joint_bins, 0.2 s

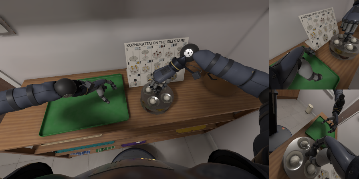R joints 65 52 -70 104 105 -72 -58, 453 -158 166, 0 -1 -100, -21 98 -1, 27, tips 14 26 124, 24 69 125, 6 68 126, -10 40 63, -21 39 57. L joints 69 62 -92 125 53 -34 68, 441 103 151, -15 -48 -86, -95 31 0, 76, tips 15 -1 124, 24 -92 125, 6 -92 125, -10 -40 66, -21 -39 60. Torso joints 801. Base. Head -3 55. Camera 123 -6 641, 57 -3 -82, -6 -100 0

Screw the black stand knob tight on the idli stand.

125 147 123 158 88 170 217 33 129 127 128 128 128 128 128 127 128 128 128 127 128 128 127 128 127 128 128 128 128 128 202 128 128 128 128 128 128 128 128 128 128 128 128 128 128 128 128 128 128 128 128 128
